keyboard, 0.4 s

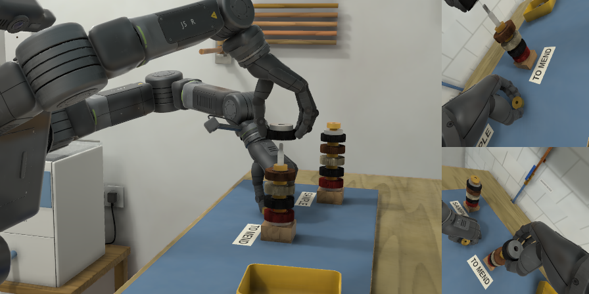R 108 153 1025, -1 100 7, 99 0 14, 47, tips 15 15 124, 21 78 125, 4 77 125, -12 72 122, -28 74 109. L 104 336 1157, 0 100 0, -62 0 79, 21, tips 15 -28 124, 23 -64 125, 6 -64 125, -10 -43 56, -22 -42 51. Camera 1233, 0 18 98, 100 -1 0

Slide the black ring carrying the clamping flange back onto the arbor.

R> f9 x15 L> x16 thumb -1 0 0
